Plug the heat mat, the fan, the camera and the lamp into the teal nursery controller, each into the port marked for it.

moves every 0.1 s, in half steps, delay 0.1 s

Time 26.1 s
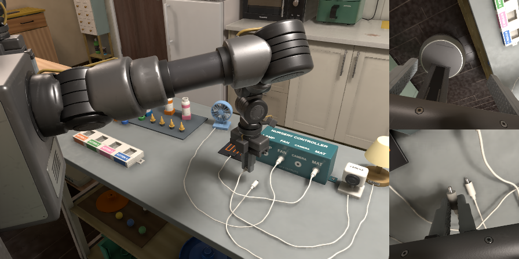C531 R538651442500600500569500428012e539543394 L375575446500600500596500527110e321488414

R606498470500486500500
R603506479501486498500
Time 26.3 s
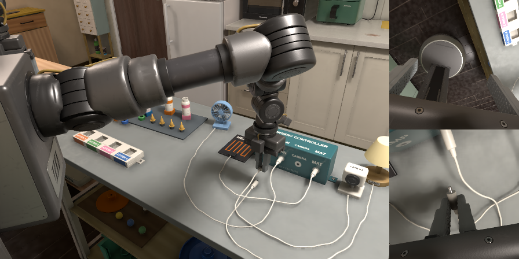C531 R548649439500600500573500431012e539541392 L375575446500600500596500527110e321488414

R594512491501488498500
R568516507501490498500
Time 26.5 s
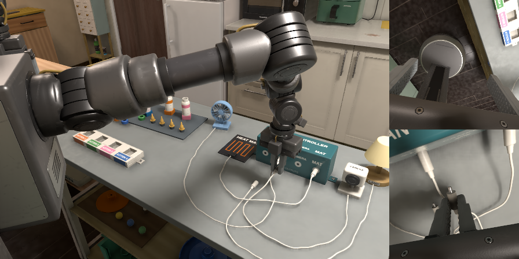C531 R559650436499600500576500435012e539540392 L375575446500600500596500527110e321488414

R541518517500492500500
R517514517
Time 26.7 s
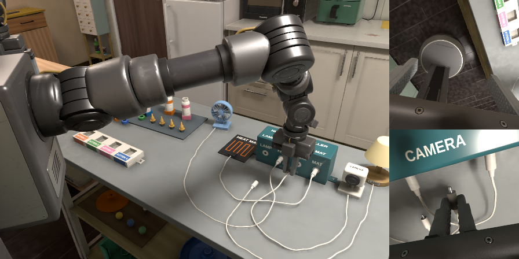C531 R567651436500600500578500438012e539543396 L375575446500600500596500527110e321488414

R504504508501498498500
hold
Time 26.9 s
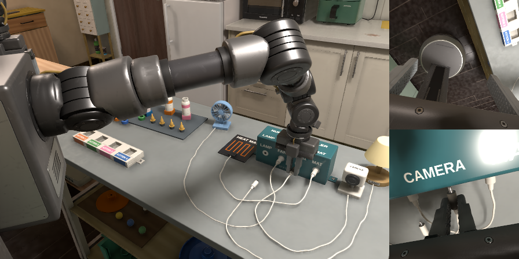C531 R569653438499600500580500440012e539545398 L375575446500600500596500527110e321488414

hold
hold
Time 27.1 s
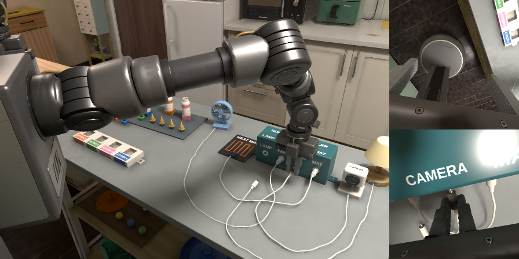C531 R569653438500600500580500440012e539545398 L375575446500600500596500527110e321488414

hold
R507502509
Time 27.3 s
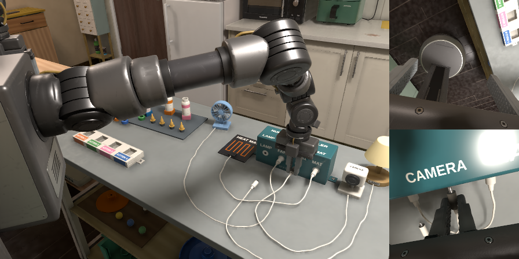C531 R569653438500600500580500440012e539545398 L375575446500600500596500527110e321488414

R513500517
R514500520
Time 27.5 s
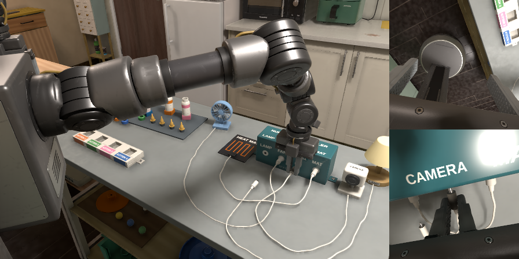C531 R570653439500600500580500440012e539545399 L375575446500600500596500527110e321488414

R512500519
R511500517
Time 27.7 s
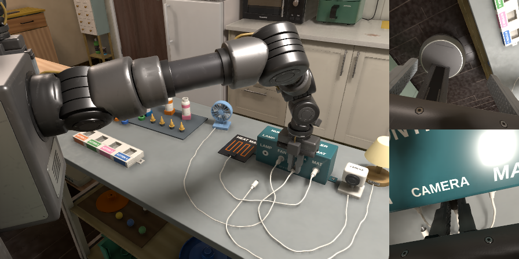C531 R571653441500600500580500440012e539547401 L375575446500600500596500527110e321488414

R513498517
R513500517
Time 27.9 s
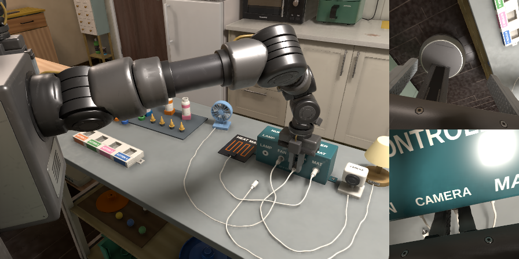C531 R572653442500600500580500440012e539548402 L375575446500600500596500527110e321488414

R513500517
R512500515
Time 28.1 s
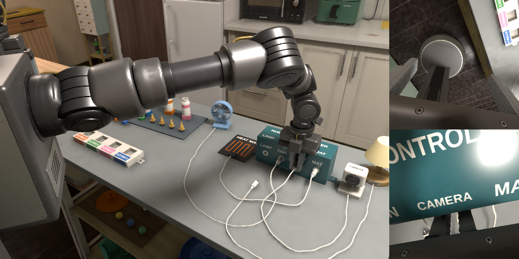C531 R573653443499600499580500440012e538550404 L375575446500600500596500527110e321488414

R509500512503500499500
hold
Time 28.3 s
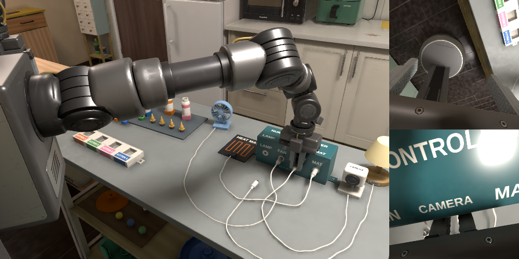C531 R573653443499600499580500440012e538550405 L375575446500600500596500527110e321488414

hold
R504500506
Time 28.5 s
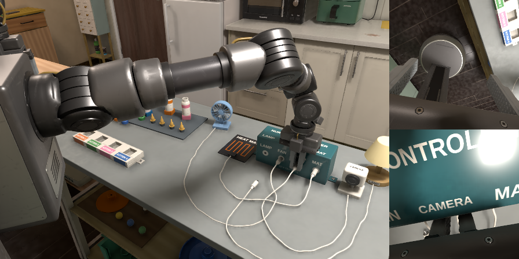C531 R573653443499600498580500440012e538550405 L375575446500600500596500527110e321488414

R500500500
hold
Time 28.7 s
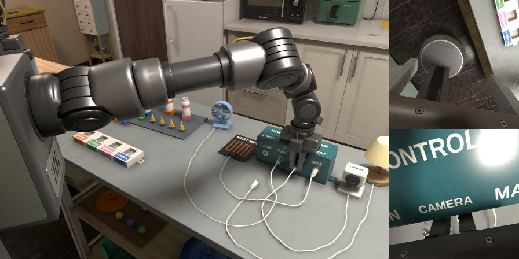C531 R573653443499600499580500440012e538550405 L375575446500600500596500527110e321488414

R498500499
hold
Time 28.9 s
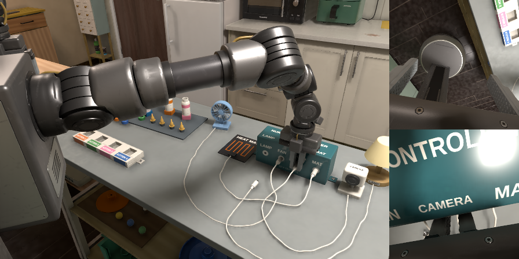C531 R573653444500600499580500440012e538549404 L375575446500600500596500527110e321488414

hold
R497500501500500500512
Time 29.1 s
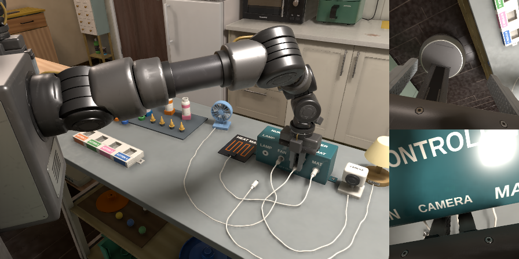C531 R573653444500600500580500440012e538549403 L375575446500600500596500527110e321488414

hold
hold
hold
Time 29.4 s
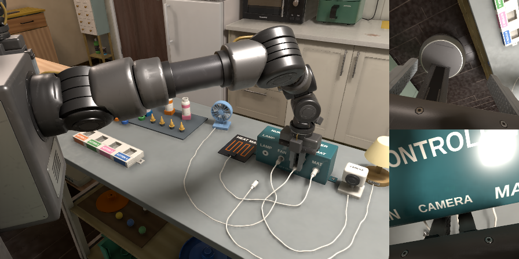C531 R573653444500600500580500440014e538549403 L375575446500600500596500527110e321488414

R501496498
R496480494
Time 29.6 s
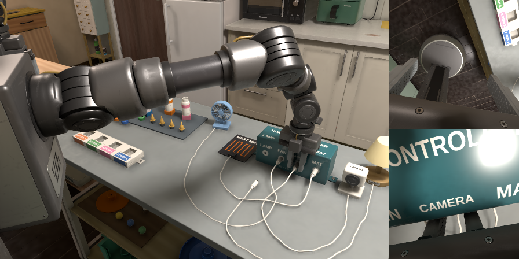C531 R573653444500600500580500440024e538549403 L375575446500600500596500527110e321488414

R487464489
R465462485e502466458
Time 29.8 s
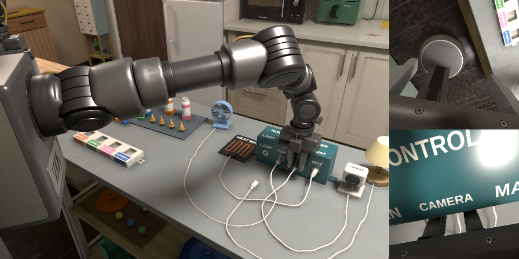C531 R573652443500600500580500440024e538548403 L375575446500600500596500527110e321488414

R439470480e502468452
R414486480
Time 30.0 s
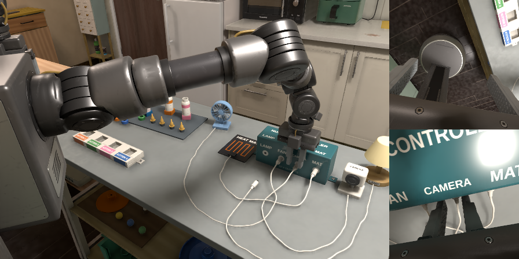C531 R570648442500600500580500440024e539544399 L375575446500600500596500527110e321488414

R399498479
R397508480
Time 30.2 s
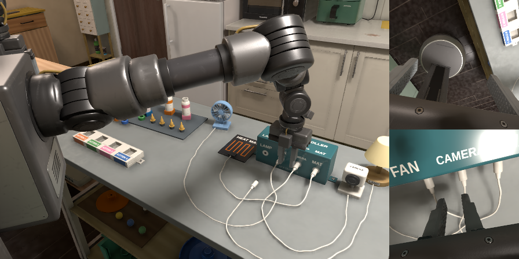C531 R562646440500600500580500440024e539541394 L375575446500600500596500527110e321488414

R403514480
R424516486
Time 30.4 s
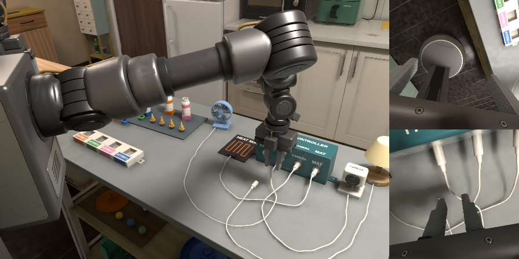C531 R551647438501600500580499440024e539539391 L375575446500600500596500527110e321488414

R450516491
R474510495
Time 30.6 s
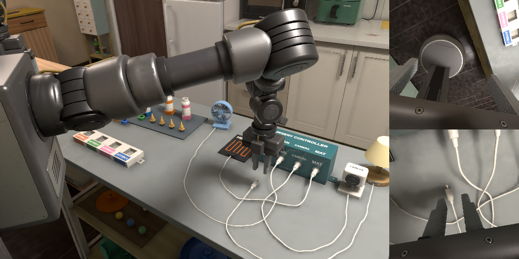C531 R543649436501600500580499440024e539539389 L375575446500600500596500527110e321488414

hold
hold
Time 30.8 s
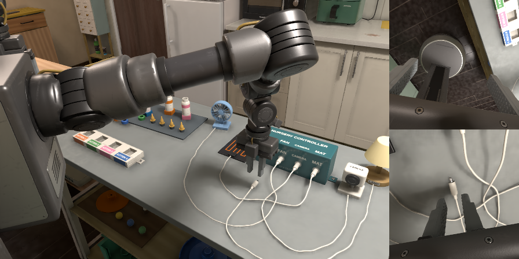C531 R540650436500600500580500440024e539539390 L375575446500600500596500527110e321488414

R500500500
R500502500
R498518499
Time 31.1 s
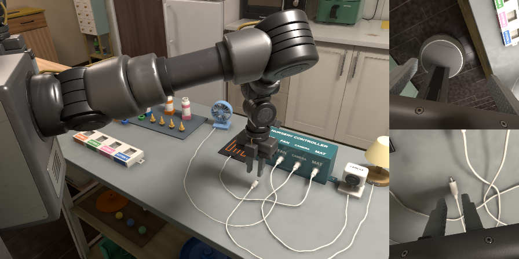C531 R540650436500600500580500440024e539539390 L375575446500600500596500527110e321488414

R500534500
R500548500
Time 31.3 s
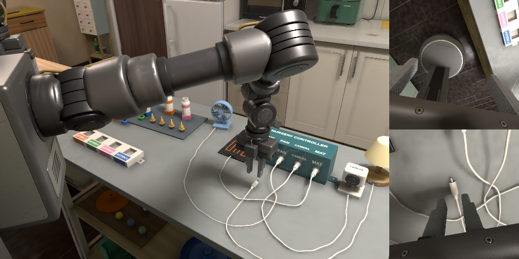C531 R539651436500600500580500440024e539539390 L375575446500600500596500527110e321488414

R500552500
R498546499
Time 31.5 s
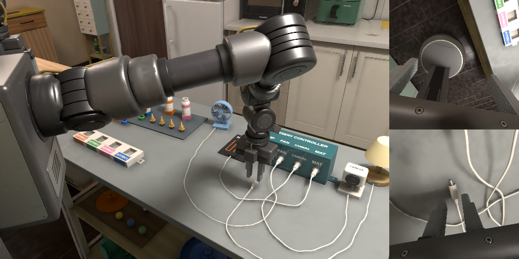C531 R539656435500600500580500440024e539542393 L375575446500600500596500527110e321488414

R500532500
R500516500
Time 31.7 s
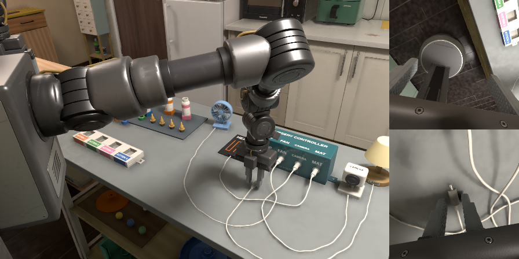C531 R539661435500600499580500440024e539544395 L375575446500600500596500527110e321488414

hold
hold
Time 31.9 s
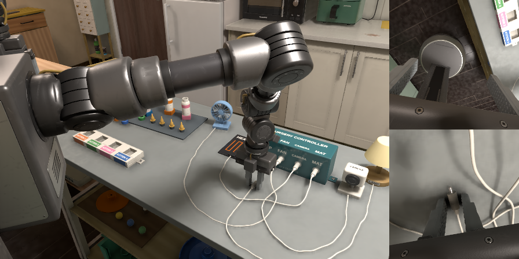C531 R540663436500600500580500440024e539545396 L375575446500600500596500527110e321488414

R498498499500500500476
hold
hold
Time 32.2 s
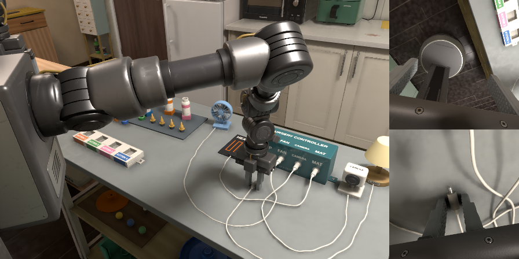C531 R539663435500600500580500440024e539545396 L375575446500600500596500527110e321488414

R500500500
hold
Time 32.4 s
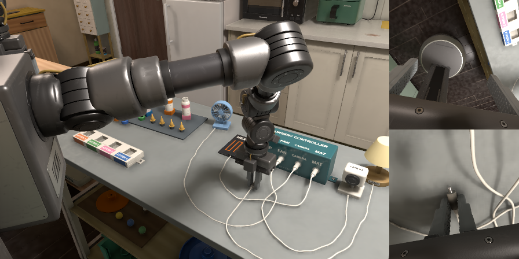C531 R539663435500600500580500440013e539545396 L375575446500600500596500527110e321488414

hold
R500498500
R502484505
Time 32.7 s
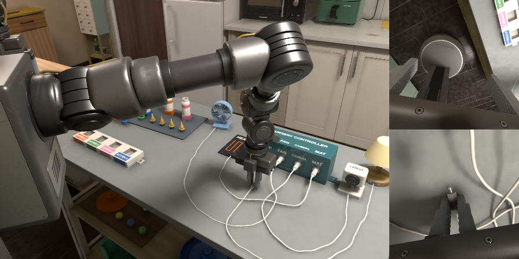C531 R539663435500600500580500440012e539545396 L375575446500600500596500527110e321488414

R504468512e501494485
R510454531
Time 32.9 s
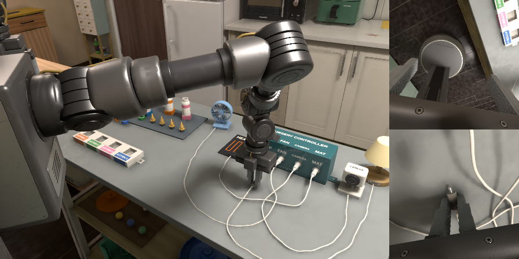C531 R540661436500600500580500440012e539545396 L375575446500600500596500527110e321488414

R518450551
R526464569
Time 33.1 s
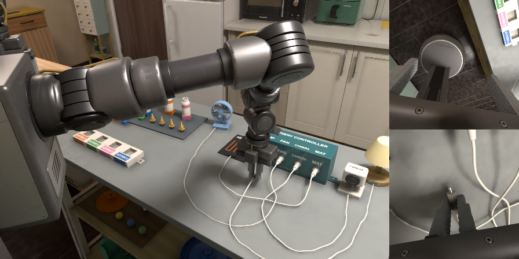C531 R541656440500600500580500440012e539545394 L375575446500600500596500527110e321488414

R528484576
R523498566
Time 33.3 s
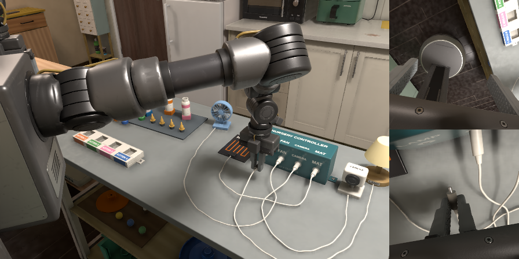C531 R544653447500600500580500440012e539546397 L375575446500600500596500527110e321488414

R516502546
R507500522
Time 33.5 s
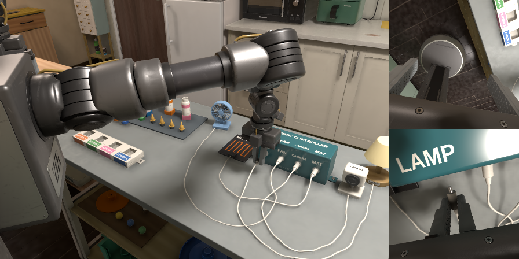C531 R546653454499600499580500440012e539549402 L375576446500600500596500527110e321488414

hold
R500498500
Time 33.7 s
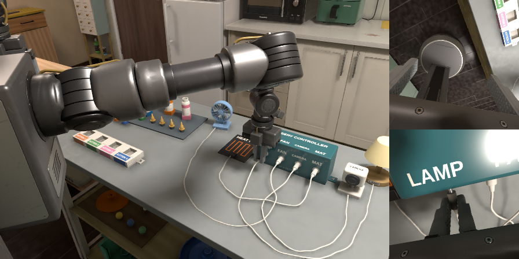C531 R547653455500600499580500440012e538551404 L375575446500600500596500527110e321488414

hold
R501500503
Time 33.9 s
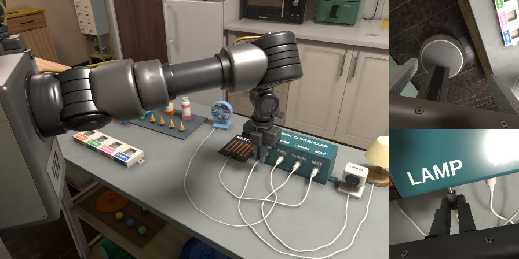C531 R547653455500600500580500440012e538551404 L375575446500600500596500527110e321488414

R506500508
R512500515
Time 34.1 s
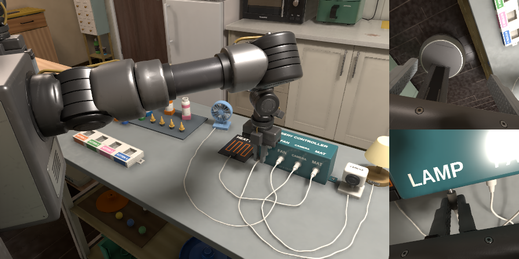C531 R547653456500600500580500440012e538551404 L375575446500600500596500527110e321488414

R515500518
R513500517
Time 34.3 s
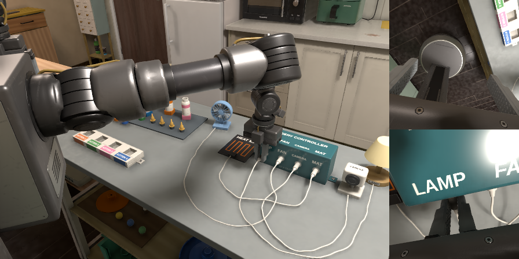C531 R548653457500600500580500440012e538552405 L375575446500600500596500527110e321488414

R510500519
R513498517
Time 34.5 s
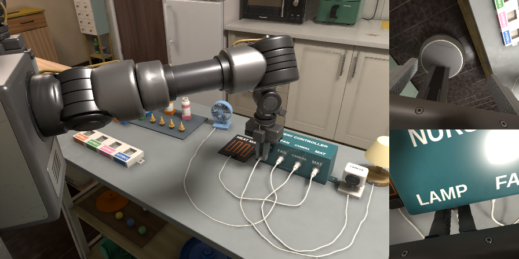C531 R550653459500600499580500440012e538553407 L375575446500600500596500527110e321488414

R512500519
R513500517
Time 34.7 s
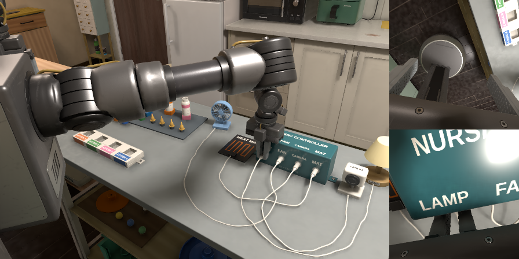C531 R550653460499600499580500440012e538554409 L375575446500600500596500527110e321488414

R510500514
hold
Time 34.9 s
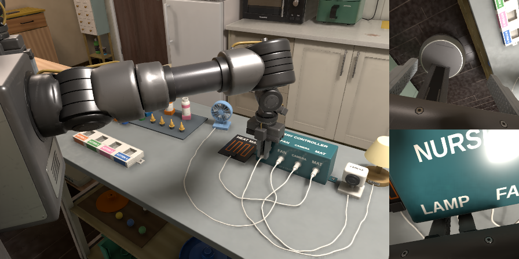C531 R551653460499600498580500440012e537555410 L375575446500600500596500527110e321488414

hold
hold
R504500506
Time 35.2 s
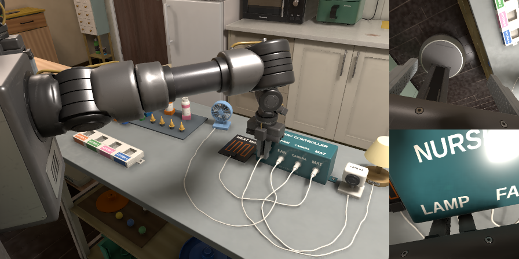C531 R551653460499600498580500440012e537556410 L375575446500600500596500527110e321488414

R500500500
R498500499
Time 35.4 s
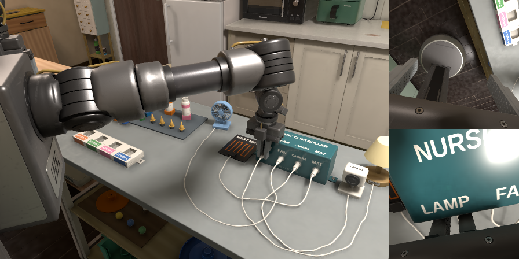C531 R551653460499600499580500440012e537555410 L375575446500600500596500527110e321488414

hold
hold
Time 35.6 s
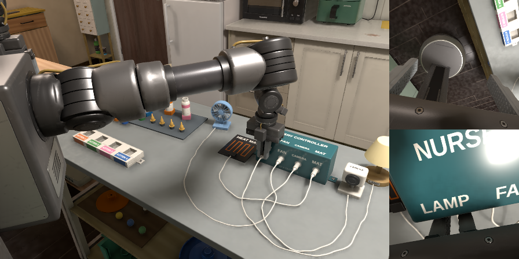C531 R551653460500600499580500440012e538554409 L375575446500600500596500527110e321488414

R498500499502500501512
hold
